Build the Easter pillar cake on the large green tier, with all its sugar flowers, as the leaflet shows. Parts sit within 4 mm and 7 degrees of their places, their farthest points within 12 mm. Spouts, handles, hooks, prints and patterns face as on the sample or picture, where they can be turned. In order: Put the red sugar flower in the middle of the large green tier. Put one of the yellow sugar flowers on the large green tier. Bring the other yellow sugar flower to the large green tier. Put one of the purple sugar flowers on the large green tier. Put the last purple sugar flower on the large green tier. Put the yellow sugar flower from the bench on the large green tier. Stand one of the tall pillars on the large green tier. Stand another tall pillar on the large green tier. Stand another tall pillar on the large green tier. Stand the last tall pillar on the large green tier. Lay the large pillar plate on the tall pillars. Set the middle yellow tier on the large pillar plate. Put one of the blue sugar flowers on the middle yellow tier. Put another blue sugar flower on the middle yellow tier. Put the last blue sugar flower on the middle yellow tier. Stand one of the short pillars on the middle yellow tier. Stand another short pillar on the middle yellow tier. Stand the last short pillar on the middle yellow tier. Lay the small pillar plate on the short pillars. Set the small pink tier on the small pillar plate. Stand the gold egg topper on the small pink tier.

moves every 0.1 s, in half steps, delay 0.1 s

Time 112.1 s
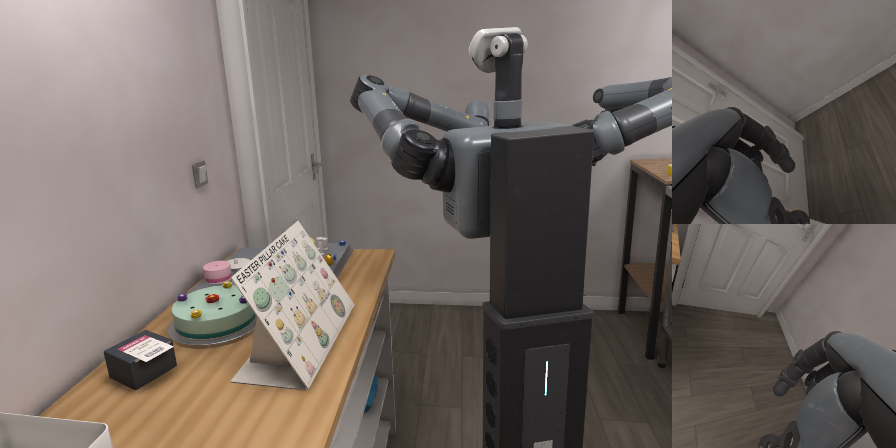C517 R704587671500600500450500587022t517520624i526573625m506543575r487540567e719530563 L601588675486599506508507401022t517481623i526427625m506456575r487460567e522519619

B564496442
B559496447
B554497453
B547497458
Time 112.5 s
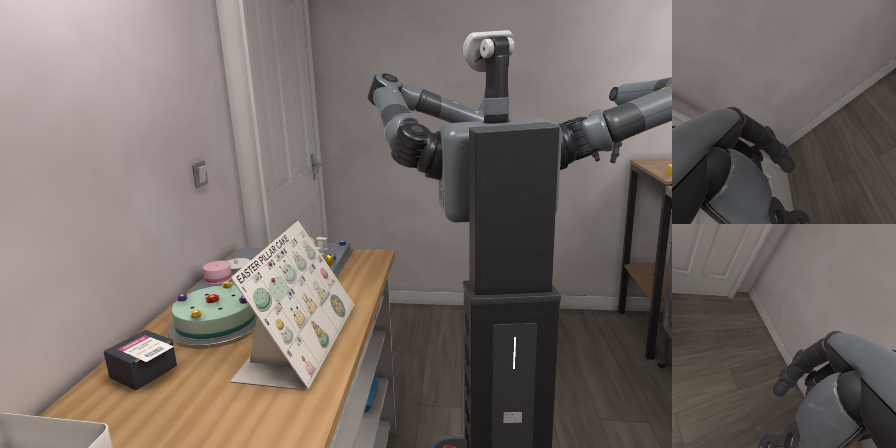C517 R725588679500600500466500594022t517520624i526573625m506543575r487540567e720530569 L624588701487599508490507401022t517481623i526427625m506456575r487460567e537519660

B539498467
R498498498 B530498475
L497498495 B521499484
L495498495 B510499493
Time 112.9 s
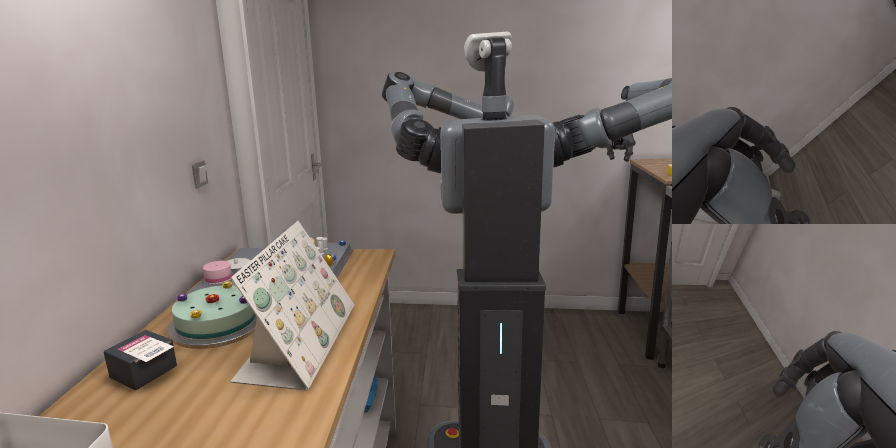C517 R737588682500600500476500597022t517520624i526573625m506543575r487540567e721530573 L639588714488599509480507402022t517481623i526427625m506456575r487460567e549519684

R494496495
hold
hold
hold
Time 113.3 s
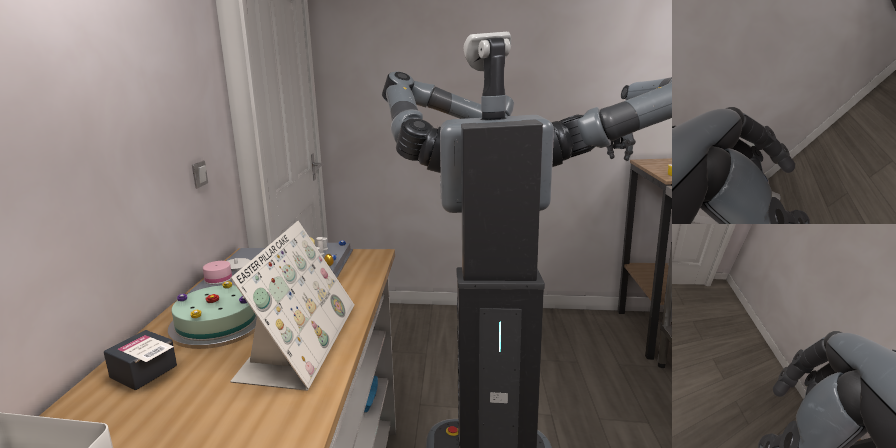C517 R736587682500600500476500597022t517520624i526573625m506543575r487540567e721530575 L638588714488599510480507402022t517481623i526427625m506456575r487460567e550519687

hold
hold
hold
hold
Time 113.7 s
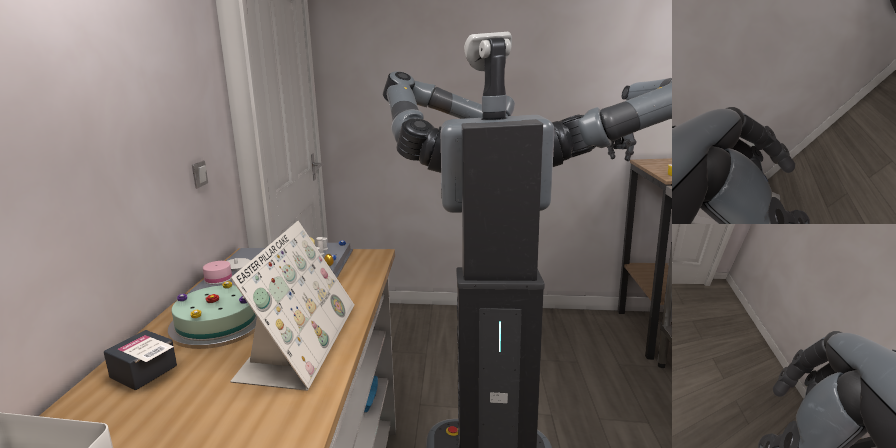C517 R737588682500600500476500597022t517520624i526573625m506543575r487540567e721530574 L639588715488599509480507402022t517481623i526427625m506456575r487460567e551519687

B500500501
B500500504
B501500511
B503500519
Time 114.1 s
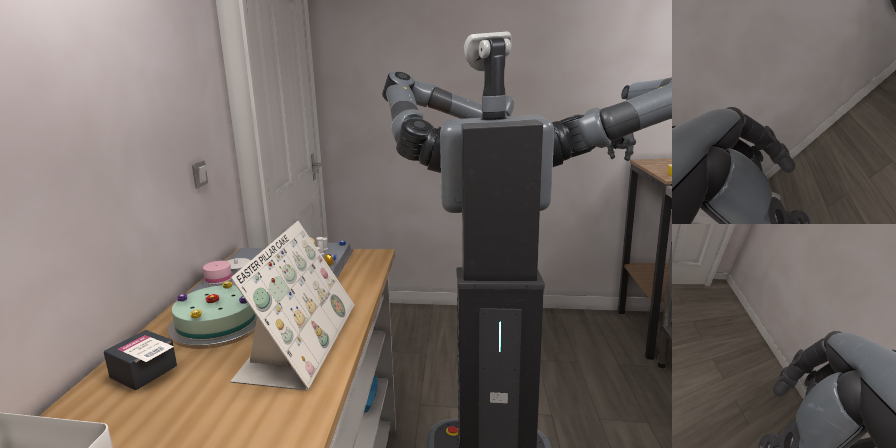C517 R736587683500600500475500597022t517520624i526573625m506543575r487540567e721530575 L638588715488599509481507402022t517481623i526427625m506456575r487460567e550519687

B504500527
R496500503 L496500503 B504500534
B504500540
B506500546
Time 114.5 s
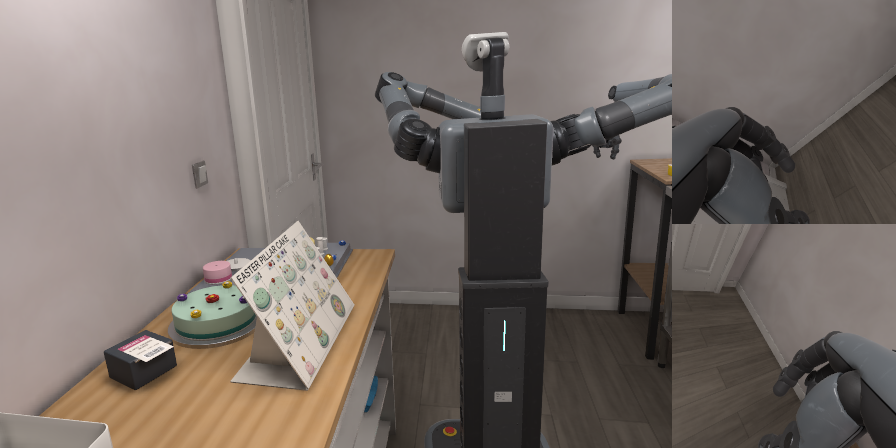C517 R727588698500600500466500594022t517520624i526573625m506543575r487540567e723530589 L626588720487599508490507401022t517481623i526427625m506456575r487460567e541519683

B507500551
R500500502 B507500557
L498502501 B508500563
R497498501 B509501568
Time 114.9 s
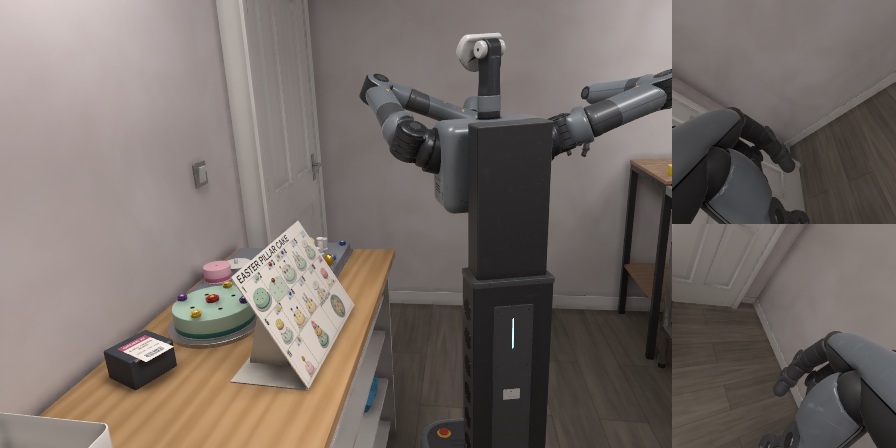C517 R711588716500600500453500588022t517520624i526573625m506543575r487540567e723530605 L608588724486599506504507400022t517481623i526427625m506456575r487460567e531519678

B509501573
B509501576
B510501579
R498500499 B511501582
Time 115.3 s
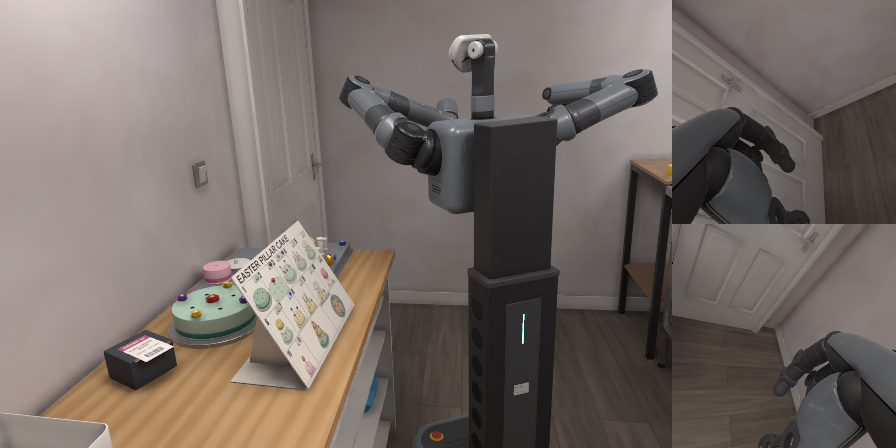C517 R682587741500600500435500576022t517520624i526573625m506543575r487540567e717530634 L580588726485599503525507403022t517481623i526427625m506456575r487460567e515519665

B511501584
R497500500 L497500500 B511501586
B511501586
B511501587
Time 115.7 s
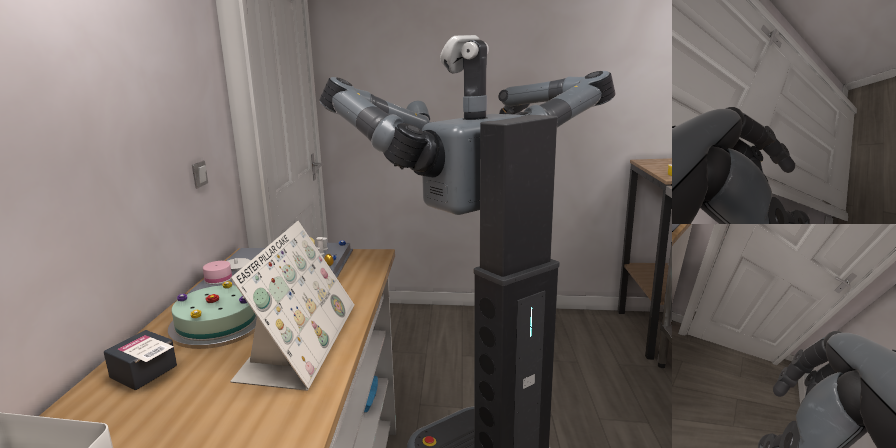C517 R643588761500600500419500558022t517520624i526573625m506543575r487540567e704530665 L547588721485599499548507413022t517481623i526427625m506456575r487460567e500519646

B511501586
B511501585
B511501583
B511501581
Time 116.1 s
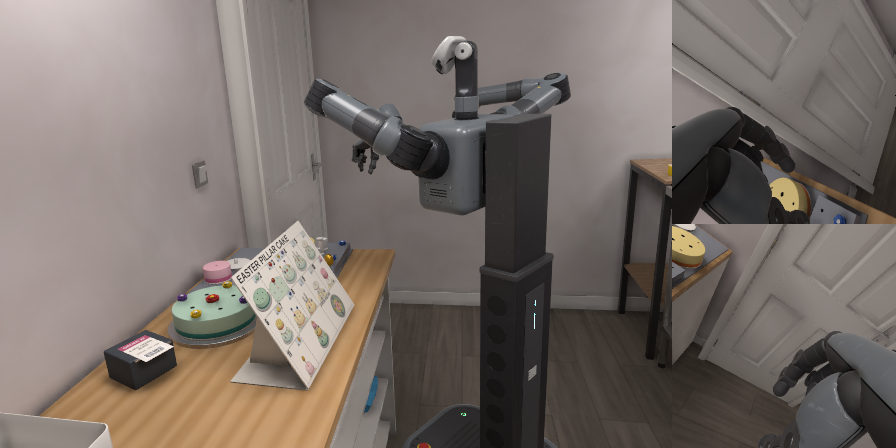C517 R599587770500600500407500536022t517520624i526573625m506543575r487540567e682530693 L517588708485599495569507428022t517481623i526427625m506456575r487460567e490519622

B510501578
B509501575
B509501571
B509501566
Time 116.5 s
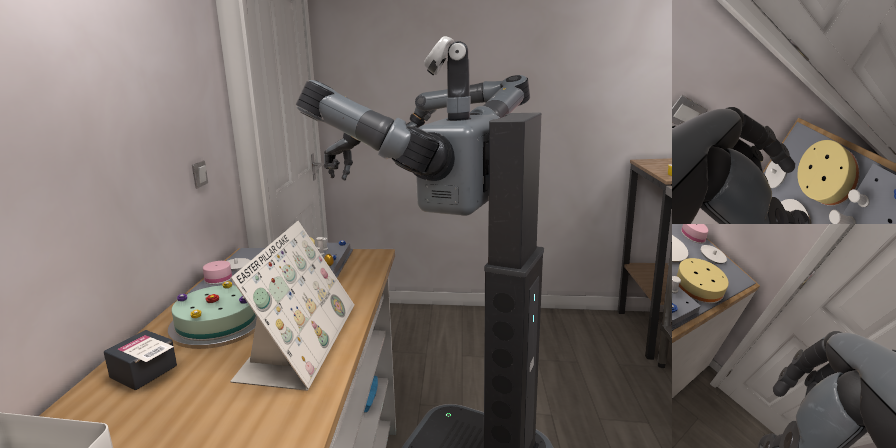C517 R558588769500600500401500513022t517520624i526573625m506543575r487540567e656530713 L492588689487599492584507445022t517481623i526427625m506456575r487460567e486519599

L502498500 B508501560
R502500502 B507501554
B506501548
B506500543
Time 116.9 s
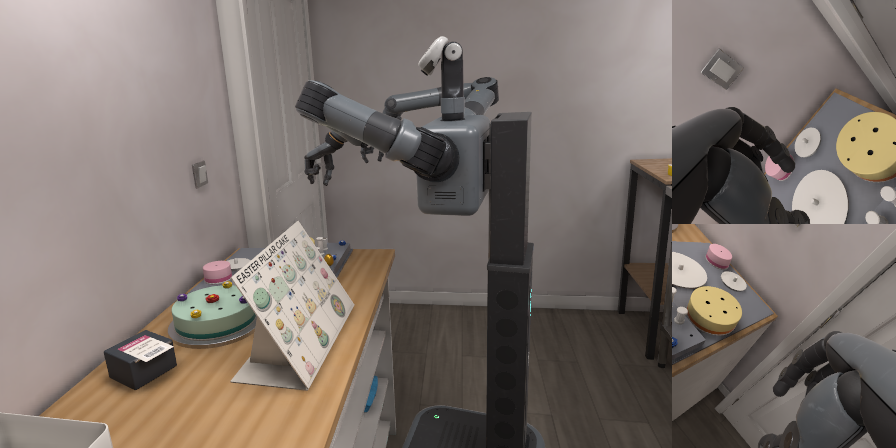C517 R528588761500600500400500495022t517520624i526573625m506543575r487540567e633530725 L477588671488599490592507461022t517481623i526427625m506456575r487460567e487519581

B505500536
L502500502 B504500530
R502500500 B503500523
B502500516
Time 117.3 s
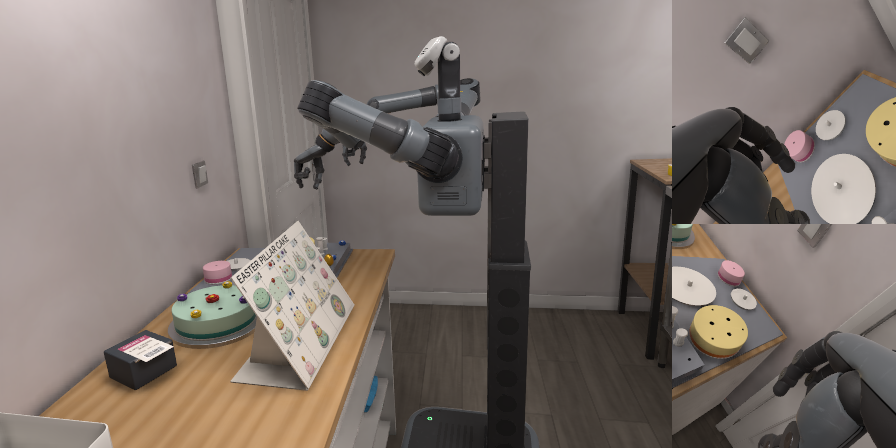C517 R510587754500600500401500485022t517520624i526573625m506543575r487540567e618530730 L470588660490599489595507471022t517481623i526427625m506456575r487460567e489519570

R504500502 L502500502 B501500509
hold
hold
hold
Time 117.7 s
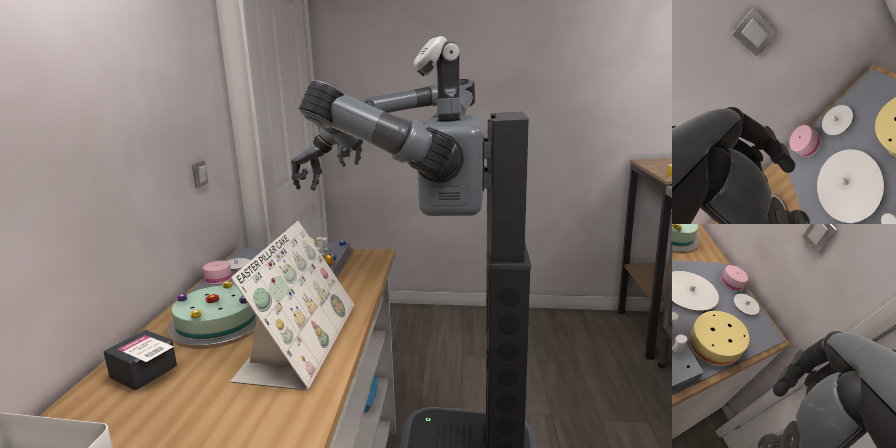C517 R507588753500600500402500482022t517520624i526573625m506543575r487540567e613530730 L468588657490599488596507473022t517481623i526427625m506456575r487460567e490519567

hold
R500498498
hold
hold
hold
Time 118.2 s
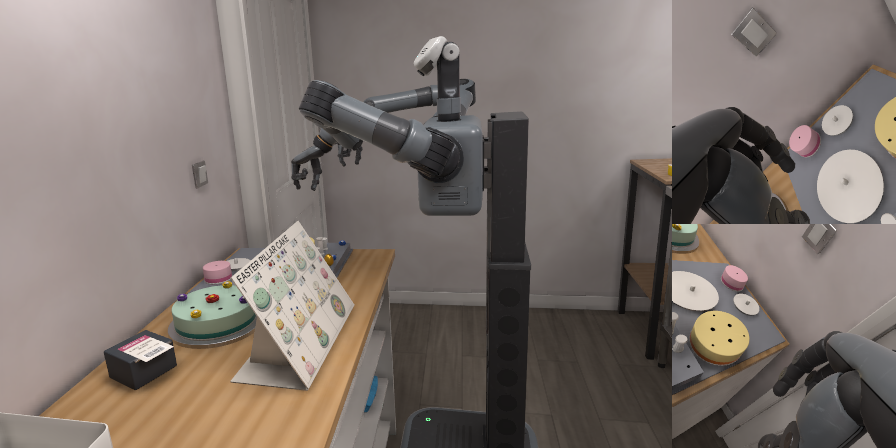C517 R507587753500600500402500482022t517520624i526573625m506543575r487540567e614530730 L468588657490599488596507473022t517481623i526427625m506456575r487460567e490519567

L500516502502492500500t500499500i500501500
L502534504502482500500t500495499i499505499m500500499r500500499
L502554506504472500500t500498500i500502500m500501500r500501500
L502572508506462502500t500496500i500504500m500500499r500500499
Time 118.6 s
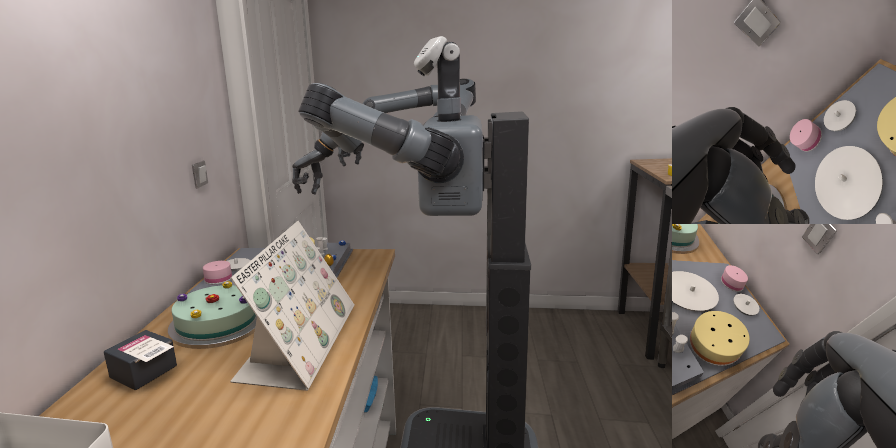C517 R507587753500600500402500482022t517520624i526573625m506543575r487540567e614530730 L469593658491599489598507482019t517478623i526430625m506456575r487460566e489521570

L504584510506456502500t500501501i500498501m500500501r500500501e491542564
L504586510506454502500i500499500e495544566
L504576508506456502500i500498500e498546558
L504564506506460500500e500544548
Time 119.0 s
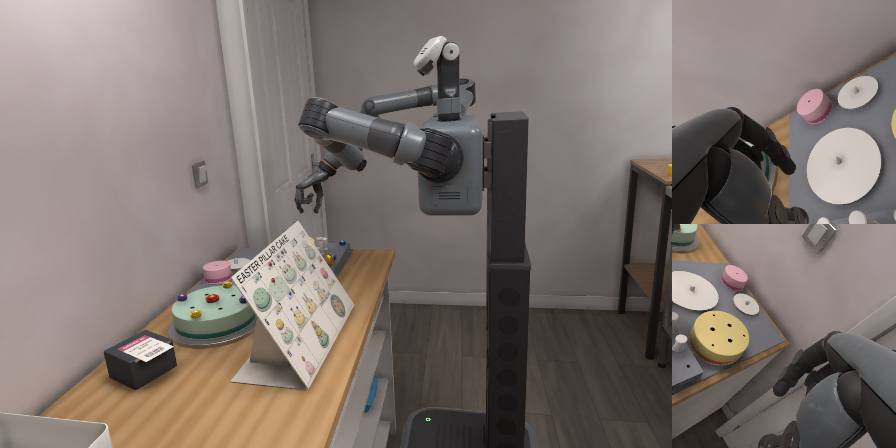C517 R507587753500600500402500482022t517520624i526573625m506543575r487540567e614530730 L469611660493599490598508516019t517478624i526429625m506456575r487460567e487529583

L502550504506470500500
L502538502504480502500
L502534502
L502534502
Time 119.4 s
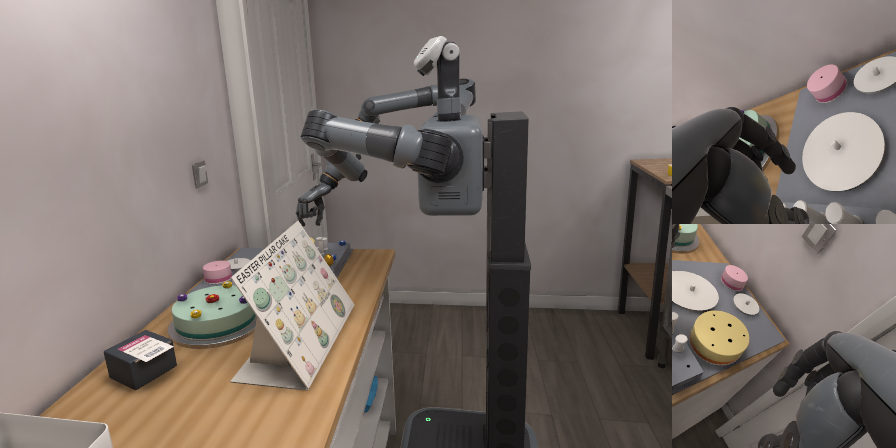C517 R507587753500600500402500482022t517520624i526573625m506543575r487540567e614530730 L470621661494600492593508536019t517479624i526429625m506456575r487460567e487538591

L500522500
hold
L500500500
hold
L500502500
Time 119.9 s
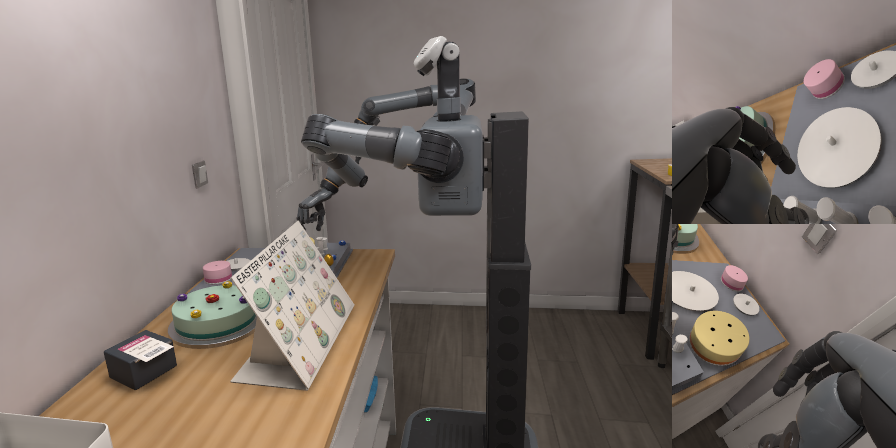C517 R507587753500600500402500482022t517520624i526573625m506543575r487540567e614530730 L470625661494600492593508536019t517479624i526429625m506456575r487460567e487541592

L500520500
L498538498
L498552496
L498560498e502528512
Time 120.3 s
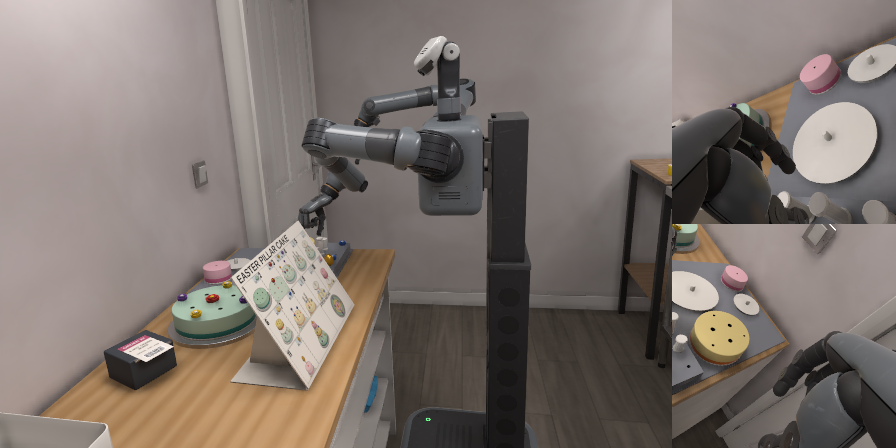C517 R507587753500600500402500482022t517520624i526573625m506543575r487540567e614530730 L469631661494600492593508536019t517479624i526429625m506456575r487460567e487543593

L500560500
L500550500t500496500i500503500
L502538498t500490500i499508500
L500524498t500487500i499512500
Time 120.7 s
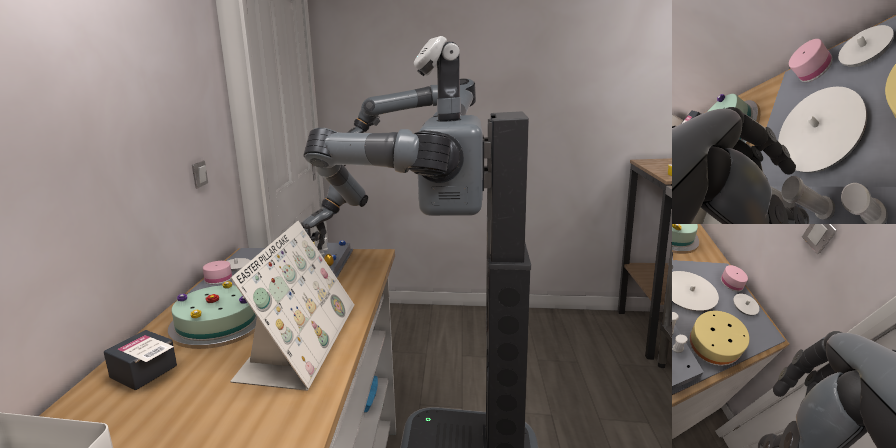C517 R507587753500600500402500482022t517520624i526573625m506543575r487540567e614530730 L469643661494600492593508536017t517477624i526430625m506456575r487460567e487550596

L500512500t500496500i500505500
L500502500t500493498i499507498m500500499r500500499
Lt501488496i499512496m500500497r500500497
Lt502481493i499518493
